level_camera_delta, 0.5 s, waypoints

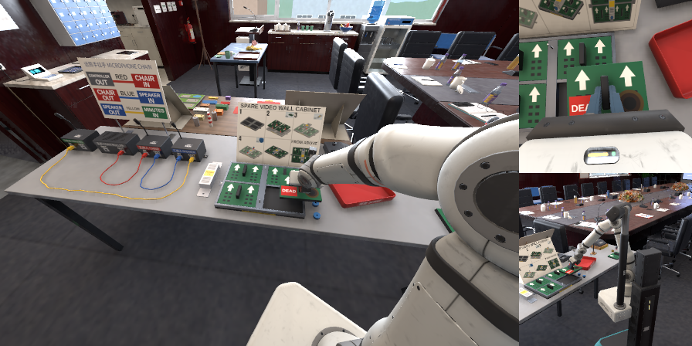R 164 519 449, 5 85 53, 99 0 -11, 13. Base. Camera 1428, 0 71 70, 100 0 0

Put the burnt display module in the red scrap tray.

R701500543500491498487 B500500500
